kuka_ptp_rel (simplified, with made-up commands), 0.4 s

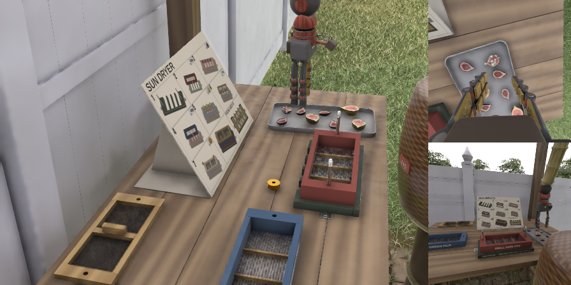R joints 37 16 33 105 -11 26 3, 401 -306 69, -5 -7 -100, -51 -86 8, 57. Torso joints 279. Camera 737 1114 672, -4 -88 -47, -100 6 -2

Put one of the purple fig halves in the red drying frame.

PTP_REL {A1 -0.05, A2 0.31, A3 0.36, A4 -0.25, A5 -0.54, A6 -0.41, A7 1.82}
